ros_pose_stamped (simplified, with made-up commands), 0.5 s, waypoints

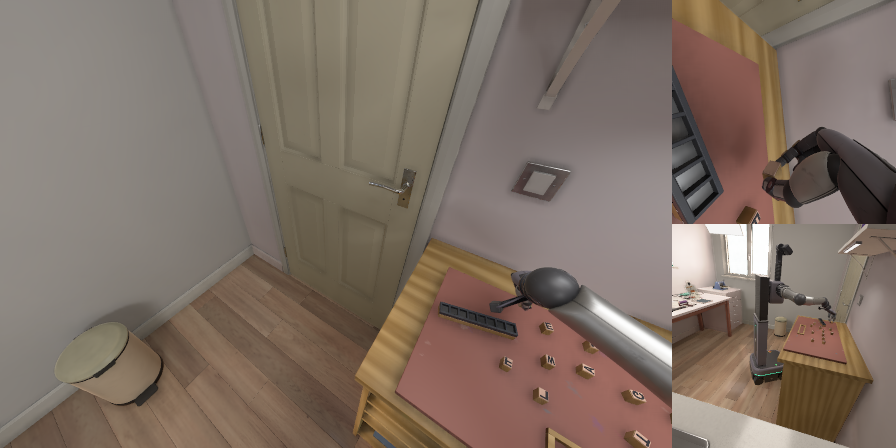R 452 -454 932, -10 -42 -90, 97 -23 0, 9, tips 13 23 104, 13 53 105, 6 37 55, -8 35 49. Base. Head 0 40. Camera 136 -3 1440, 76 0 -64, 0 -100 0
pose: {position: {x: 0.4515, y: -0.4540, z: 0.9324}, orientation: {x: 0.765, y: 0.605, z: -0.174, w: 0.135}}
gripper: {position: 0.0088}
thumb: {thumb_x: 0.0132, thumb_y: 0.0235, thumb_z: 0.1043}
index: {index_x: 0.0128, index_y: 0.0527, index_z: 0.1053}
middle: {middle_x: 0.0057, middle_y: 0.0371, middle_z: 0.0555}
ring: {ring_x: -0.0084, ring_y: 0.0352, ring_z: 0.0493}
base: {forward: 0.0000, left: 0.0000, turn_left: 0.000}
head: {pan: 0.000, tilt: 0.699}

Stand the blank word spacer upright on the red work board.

pose: {position: {x: 0.3534, y: -0.4682, z: 0.9335}, orientation: {x: 0.798, y: 0.601, z: 0.033, w: -0.025}}
gripper: {position: 0.0049}
thumb: {thumb_x: 0.0131, thumb_y: 0.0258, thumb_z: 0.1040}
index: {index_x: 0.0129, index_y: 0.0501, index_z: 0.1049}
middle: {middle_x: 0.0057, middle_y: 0.0371, middle_z: 0.0585}
ring: {ring_x: -0.0084, ring_y: 0.0347, ring_z: 0.0514}
base: {forward: -0.0001, left: 0.0000, turn_left: 0.000}
head: {pan: 0.001, tilt: 0.700}
